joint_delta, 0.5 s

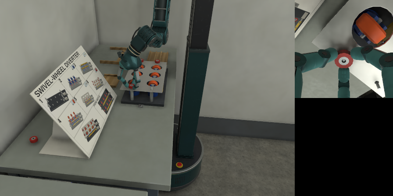R joints -80 9 106 -37 -96 -123, 205 352 100, 0 0 -100, -97 -23 0, 25, tips 0 -20 151, 18 10 152, -20 11 153. Torso joints 811. Base. Camera 43 1271 632, 8 -83 -55, -100 -10 1

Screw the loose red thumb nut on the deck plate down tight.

R498503499499496504504t500499499i500500499m498501499
